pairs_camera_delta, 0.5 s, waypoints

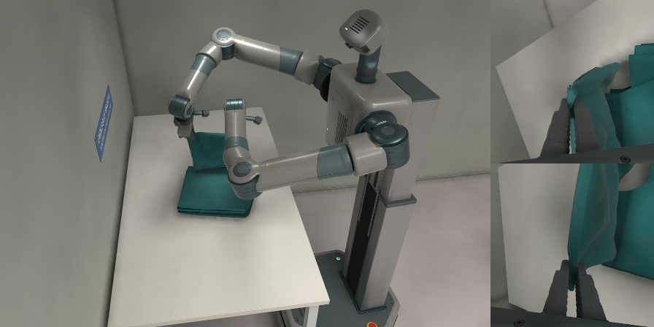R -224 -119 1785, 5 33 94, -6 94 -33, 10. L -25 -111 1772, 4 33 94, -6 94 -33, 8. Base. Camera 2007, -1 -80 -60

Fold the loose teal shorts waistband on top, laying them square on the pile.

R: position x=+0 y=-53 z=-35 rotation rx=-4.0 ry=-0.3 rz=+0.4 grip=-5 | L: position x=+1 y=-52 z=-36 rotation rx=-3.8 ry=-0.1 rz=+0.6 grip=-3 | base forward=+0 left=+0 turn_left=+0.0
